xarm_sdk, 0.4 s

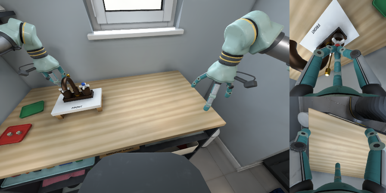R 438 -282 203, 0 0 -100, 0 100 0, 142, tips 0 -82 147, 71 41 147, -71 41 147. L 566 442 175, 1 -3 -100, -5 100 -4, 0, tips 0 6 147, 8 -5 147, -7 -5 147. Base. Camera 107 -1 511, 73 -1 -69, -1 -100 0
right.set_servo_cartesian([437.8, -282.2, 202.7, 179.9, 0.0, 180.0])
right.set_gripper_position(850)
right.move_thumb(0.0, -81.8, 146.7)
right.move_index(70.7, 40.8, 146.7)
right.move_middle(-70.7, 40.8, 146.7)
left.set_servo_cartesian([566.1, 441.8, 174.9, -178.0, 0.7, -177.2])
left.set_gripper_position(0)
left.move_thumb(0.0, 5.9, 147.5)
left.move_index(7.6, -5.2, 147.2)
left.move_middle(-6.7, -4.7, 147.3)
base.move(0.0, 0.0, 0.0)

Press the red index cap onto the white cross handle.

right.set_servo_cartesian([438.8, -282.3, 202.1, 180.0, -0.1, 180.0])
left.set_servo_cartesian([566.2, 440.9, 160.8, -177.9, 0.3, -177.2])
left.move_thumb(0.0, -2.0, 143.7)
left.move_index(0.5, -0.6, 142.8)
left.move_middle(1.2, 0.5, 142.2)
